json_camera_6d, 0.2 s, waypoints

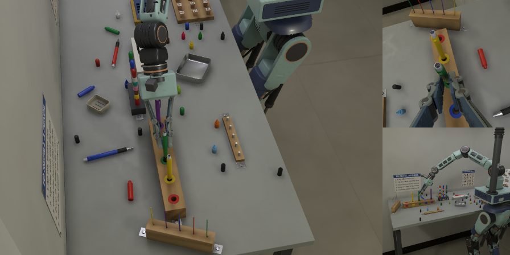R -73 34 1316, 10 96 26, -98 14 -14, 12. Base. Camera 1921, 0 -65 -76
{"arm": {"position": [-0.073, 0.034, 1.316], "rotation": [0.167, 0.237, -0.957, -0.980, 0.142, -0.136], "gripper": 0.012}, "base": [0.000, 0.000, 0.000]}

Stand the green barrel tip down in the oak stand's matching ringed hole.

{"arm": {"position": [-0.073, 0.035, 1.317], "rotation": [0.167, 0.245, -0.955, -0.980, 0.143, -0.135], "gripper": 0.026}, "base": [0.000, 0.000, 0.000]}
